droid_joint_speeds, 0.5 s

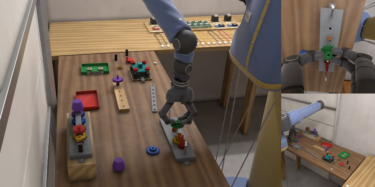R joints 102 -1 -114 117 -63 0 23, 504 164 87, 1 -1 -100, -100 -3 -1, 16, tips 0 -21 158, 15 18 160, -15 18 160. Torso joints 794. Base. Camera 884 1309 915, -17 -85 -50, -98 18 2

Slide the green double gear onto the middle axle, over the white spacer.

[-0.02, -0.01, -0.01, -0.01, 0.00, -0.02, -0.01, 0.99, 0.000, 0.000, 0.000, 0.000, 0.000, 0.000, 0.000, 0.000, 0.000, 0.000, 0.000, 0.000, 0.000]
